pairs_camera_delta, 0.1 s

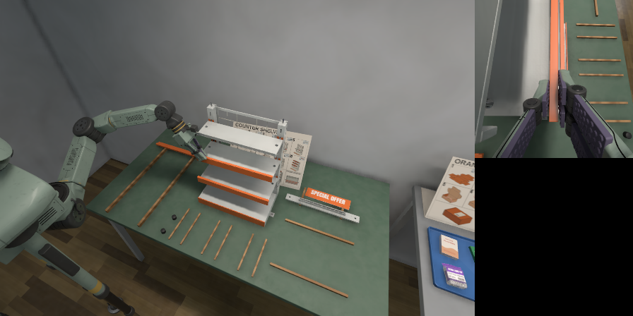R -155 -11 1079, 56 74 36, -41 63 -66, 10. Base. Camera 1796, -2 -71 -70

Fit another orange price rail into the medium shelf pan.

position x=+3 y=+1 z=+1 rotation rx=+0.5 ry=-0.5 rz=-0.3 grip=-10 | base forward=+0 left=+0 turn_left=+0.0
